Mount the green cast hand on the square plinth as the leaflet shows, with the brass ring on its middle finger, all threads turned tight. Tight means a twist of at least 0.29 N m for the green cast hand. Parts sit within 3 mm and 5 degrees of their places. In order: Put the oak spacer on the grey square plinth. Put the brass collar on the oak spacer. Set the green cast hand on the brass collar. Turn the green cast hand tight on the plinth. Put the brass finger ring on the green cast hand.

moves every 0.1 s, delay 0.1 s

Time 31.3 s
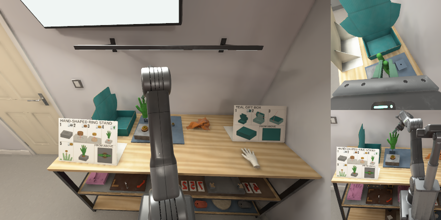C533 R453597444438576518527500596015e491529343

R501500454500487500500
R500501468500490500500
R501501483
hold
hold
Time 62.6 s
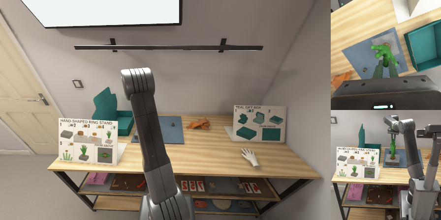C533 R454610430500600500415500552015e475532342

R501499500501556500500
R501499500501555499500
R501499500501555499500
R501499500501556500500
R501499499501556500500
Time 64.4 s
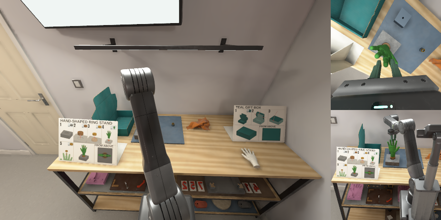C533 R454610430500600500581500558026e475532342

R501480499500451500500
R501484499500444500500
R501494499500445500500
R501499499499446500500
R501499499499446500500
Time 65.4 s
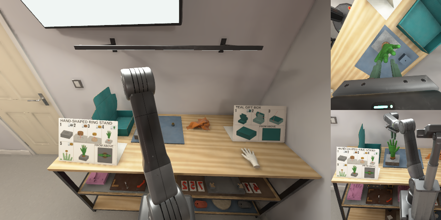C533 R455605430500600500419500559026e476531341

R501499498500446500500
R501499498499446500500
R501499499499446500500
R500500499500446500500
R500499499500447500500
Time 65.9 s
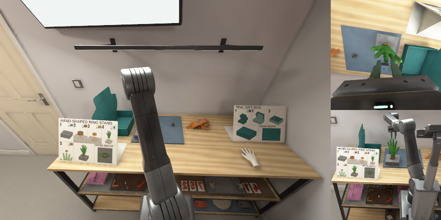C533 R455605430500600500407500462026e476531341

R501499499500447500500
R501499499500446500500
R501499499500446500500
R501501499500446500500
R501510499500444500500
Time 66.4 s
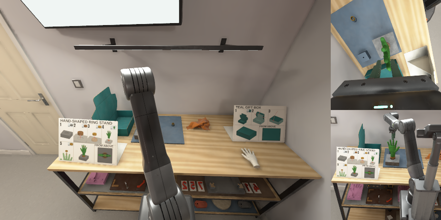C533 R454605430500600500483500402026e476531341

R501518499500446500474
R501513498500466500500
R501504498500488500500
hold
hold
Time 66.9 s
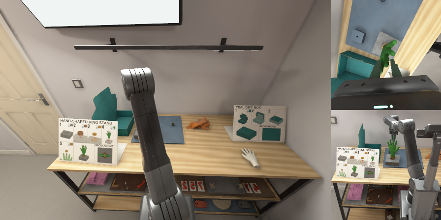C533 R455610430501600500543500410015e475532342

hold
R501499500500504500500
R501499500500523500500
R501499500500543500500
R501499500501553500500
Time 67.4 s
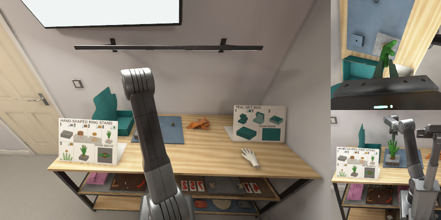C533 R455610430501600500512500401015e475532342

R500499500501555500500
R500499500501555500500
R500499500501555500500
R501499500501556500500
R501499500501556500500
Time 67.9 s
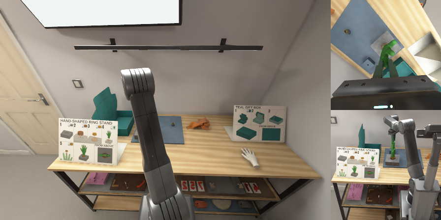C533 R454610430500600499421500439015e475532342

R501499500501555500500
R501499500501555500500
R501499500501556500500
R501499500501556500500
R501499500501555500500
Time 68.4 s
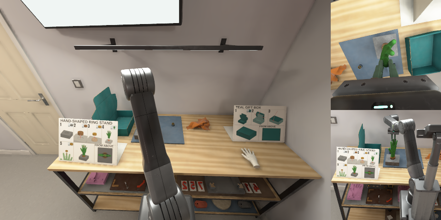C533 R454610430500600499407500537015e475532342

R501499500501555499500
R501499500501555499500
R501499500501555500500
R501499500501556500500
R501499500501556500500
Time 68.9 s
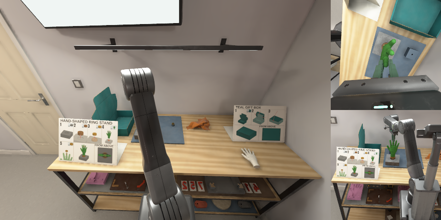C533 R454610430500600500483500599015e475532342

R501499500501555500500
R501499500501555500500
R501499500501555500500
R501499500501552500511
R501499500501533500500
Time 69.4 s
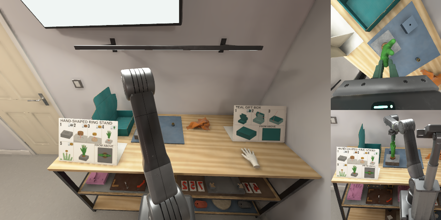C533 R454610430500600500575500567015e475532342

hold
hold
hold
R501499498500501500500
hold
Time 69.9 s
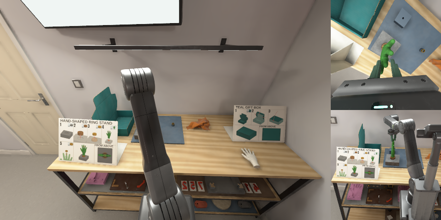C533 R454610430500600500581500558026e475532342

R501499499500500500500
hold
R501497499500497500506
R501488499500486500500
R501480498500472500500
R500485498500458500500
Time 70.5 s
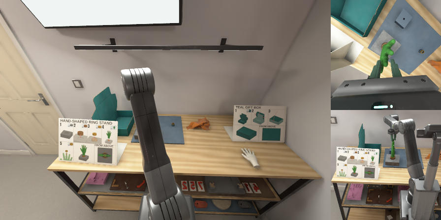C533 R455607430500600500572500570032e476531341

R500494499500449500500
R501499499500445500500
R501499499500444500500
R501499499500443500500
R501499499500443500500
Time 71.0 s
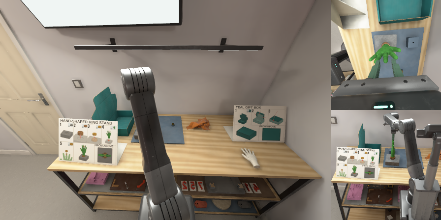C533 R454605430500600500482500598032e476531341

R501499499500444500500
R501499498500444500500
R501500498499443500500
R501499499499443500500
R501499500500444500500
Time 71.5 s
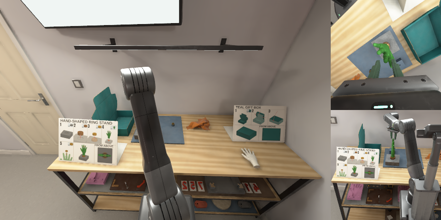C533 R454605430500600500405500532032e476531341

R501499499500444500500
R501499498500443500500
R501499499500443500500
R501499499500444500500
R501499499500444500500
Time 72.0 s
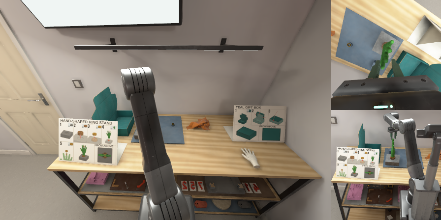C533 R454605430500600500426500433032e476531341

R501499499500444500500
R501499499500444500500
R500499499500443500500
R500499499500443500500
R501499498500444500500
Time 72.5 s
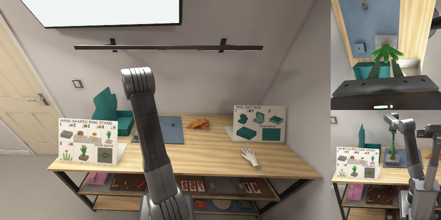C533 R454605430500600500523500403032e476531341

R501501498500446500500
R501507499500458500500
R501514499500472500500
R501523499500478500500
R501529499500481501500
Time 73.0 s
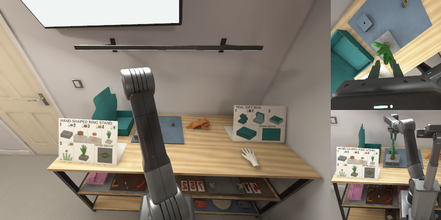C533 R454609430501600500585499447032e475532342

R501529499500488501500
R501523499501496500468
R501512499
R501503498
hold
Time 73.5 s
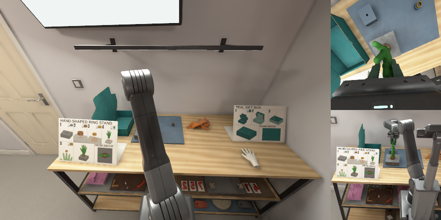C533 R454621430500600500592500460031e474533344

hold
hold
R501499499500504500500
R501499499500525500500
R500499499500547500500
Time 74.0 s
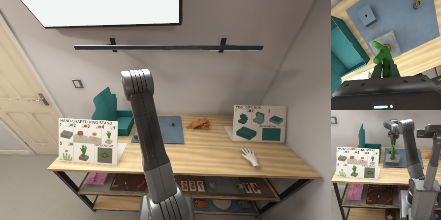C533 R455621430500600500584500446021e474533344

R500499499500556500500
R500499499500558500500
R500499499500558500500
R500499499500558500500
R500499500500559500500
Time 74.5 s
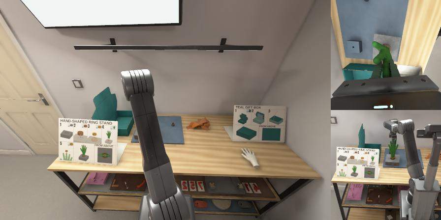C533 R454621430500600500492500400021e474533344

R500499500501559500500
R500499500501558500500
R500499500501558500500
R500499500501558500500
R500499500501558500500
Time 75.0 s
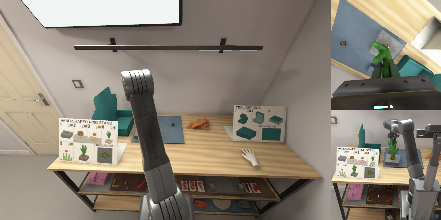C533 R454621430500600500407500463021e474534344

R501499500501559500500
R501499500501559500500
R501499500501558500500
R501499500501558500500
R501499500500558500500
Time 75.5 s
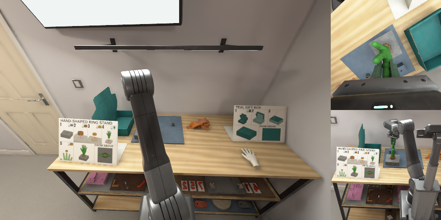C533 R454621430500600500425500566021e474533344

R501499500500558500500
R501499500501559500500
R501499500501557500500
R501499500501547500500
R501499500501536500500
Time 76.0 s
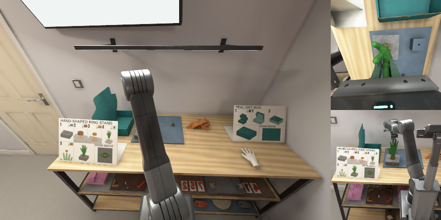C533 R454621430500600500518500598021e474534345

R501499500501532500500
R501499500501531500500
R501499499500531500500
R501499499500529500500
R501499499500518500500
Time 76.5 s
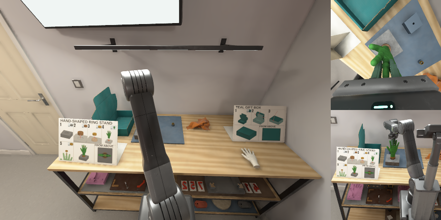C533 R454621430500600500568500573021e474534344

hold
R501499499500503500500
hold
hold
R501499499500503500512
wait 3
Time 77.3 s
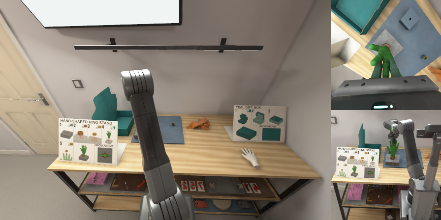C533 R454621430500600500571500570021e474534344

R500499498500502501500
R500499499
hold
hold
R500488499500498500500
R500476499500495500500
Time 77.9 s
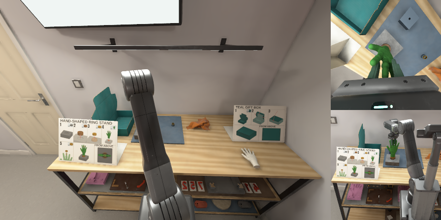C533 R454621430500600500572500569033e474533344

R501461499501492500500
R504452500501491501509
R517455505504496505500
R533467511508502509500
R545486515510506511500
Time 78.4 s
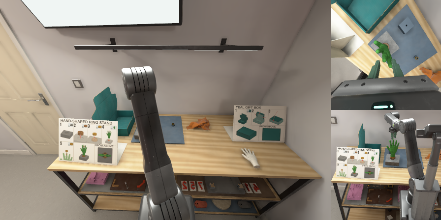C533 R459600432495600505565500576042e481528338

R547505517510507511500
R543522516508506509500
R538534513506505506500
R532541511505505504500
R529544510505504504500
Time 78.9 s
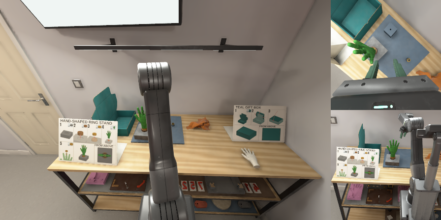C533 R481609441480596520573500569042e492527340

R529545509505504504500
R530545509505504504500
R531543510507504505500
R532542511508504506500
R534539511509504507500
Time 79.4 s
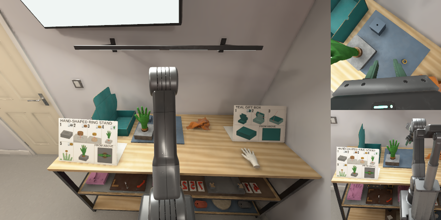C533 R497634447474591532578500563042e500534350

R535538512510504507500
R536536512512504508500
R535533512512504509500
R529524509510503507500
R520516506508502505500
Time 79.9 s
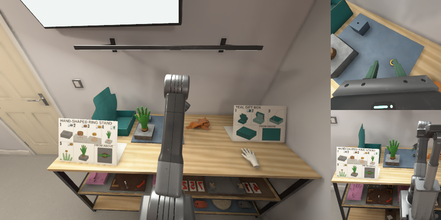C533 R516654454464579551582500557042e514544360

R510507503
R503501500502500501500
R499499499
hold
hold
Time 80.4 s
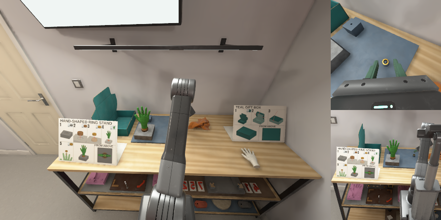C533 R520657455462574556583500556042e518546361

hold
R498499499
R497499499
hold
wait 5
R497508502
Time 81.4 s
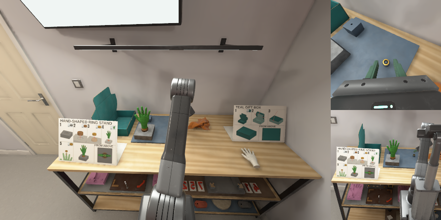C533 R519657455462574555583500556042e517546361

R495517505
R493522507
R493523506
R495521505
R496517504
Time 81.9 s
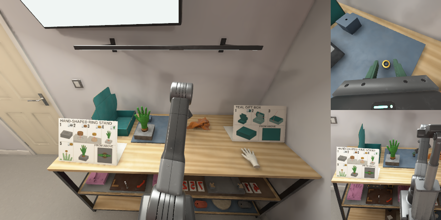C533 R517668459462574555583500556042e517553368

R498509502
hold
hold
R500499499500500500460
R500499499500500500460
R500499499500500500460
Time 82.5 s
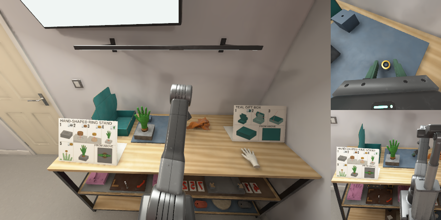C533 R516671459462574555583500556042e517555370

R500499499500500500462
hold
hold
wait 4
R499488499
R496476498
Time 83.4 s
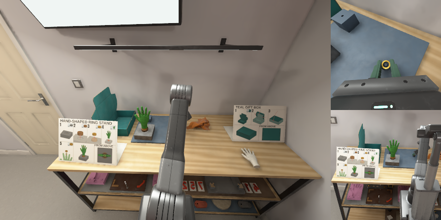C533 R516669459462574555583500556024e517554369

R487465494500498499500
R477459489500495500500
R471454487500493500500
R469454486500493500500
R468455486499493500500
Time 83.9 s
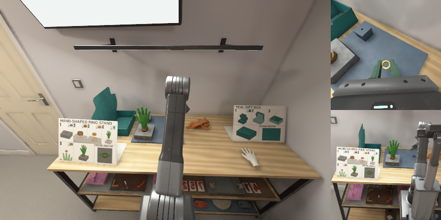C533 R504647454458574552577499563024e509540357

R468455487499493500500
R469454488500493500500
R470453488500493500500
R471452489500493501500
R471452490500493501500
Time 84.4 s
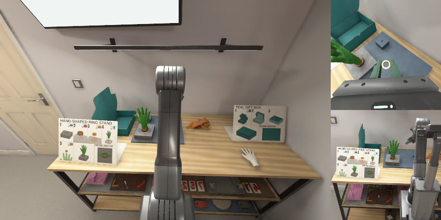C533 R488622448452575546569500573024e502529343

R470453489500492500500
R468455487500492500500
R463461483500491500500
R459469480500489500500
R456480476500488500500
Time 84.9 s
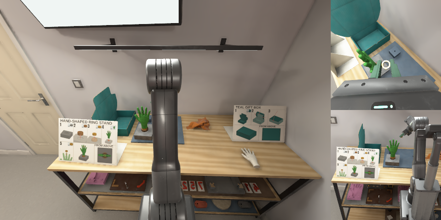C533 R469600441445575537556500583024e496522331

R455491474500489501500
R464500478500491501500
R476504484500493500500
R488504491
hold
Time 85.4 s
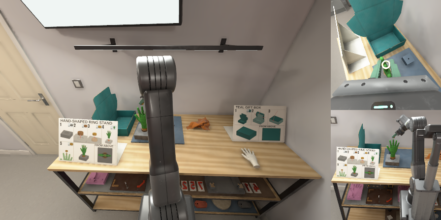C533 R453600431440575529543500590024e492521327

hold
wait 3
R502499499
hold
hold
hold
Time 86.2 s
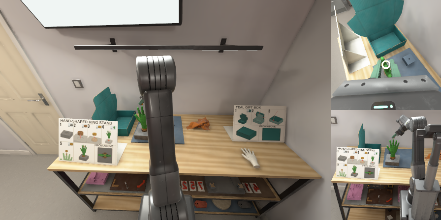C533 R453600431440575529543500590024e492521327

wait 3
R500505497
R500510496501499501500
R500512497
R501512499500500500500
R500513499
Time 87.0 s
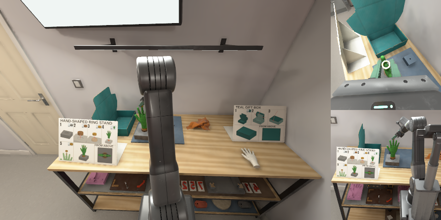C533 R453605431439574529543500590024e492521329

R500514498
R501516498
R501515499
R500509499
hold
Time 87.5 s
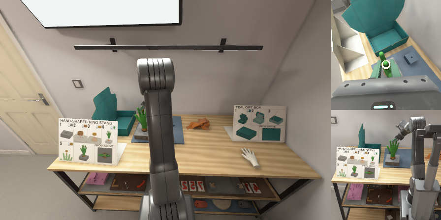C533 R453613431439574529543500590024e491523332

R501499498
hold
R501500499500500500510
hold
hold
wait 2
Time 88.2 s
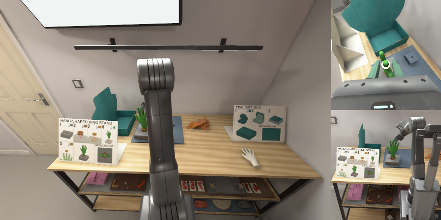C533 R453613431440574529543500590034e491523332

hold
R500491499
R501482499500500500526
R503471497
R506464496
R515465492
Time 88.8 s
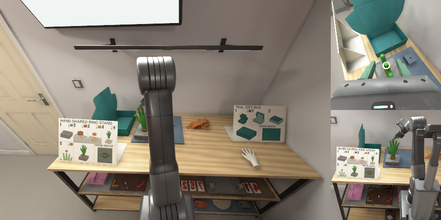C533 R454602430440574529543500590060e493521327

R524471488
R523479489
R515487492
R507494496
hold
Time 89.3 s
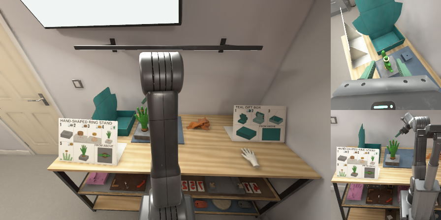C533 R463592426439574529543500590060e496518320

hold
hold
hold
hold
hold
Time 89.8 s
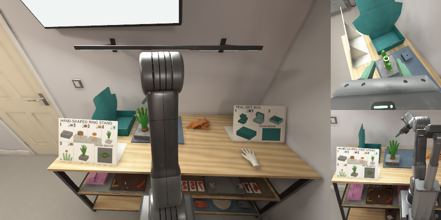C533 R463592426440574529543500590060e496518320

hold
hold
hold
